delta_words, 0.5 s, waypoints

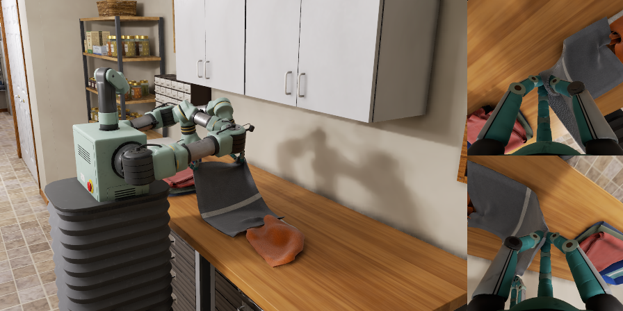R -160 549 1745, 12 99 11, -49 -4 87, 0, tips 0 -10 148, 3 4 149, -7 5 148. L 33 548 1857, 33 94 4, 45 -12 -88, 0, tips 0 9 148, 7 -4 149, -3 -6 147. Base. Camera 765, 0 28 96, 100 -1 0

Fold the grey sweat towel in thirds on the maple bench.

R left 24 down 42 away 51 tipaway 2 ccw 1 tipleft 3 open 32t500525484i470481473m529482476 L left 22 down 43 away 49 tipaway 1 ccw 1 tipleft 3 open 31t500474484i469518475m526520477 B500500500
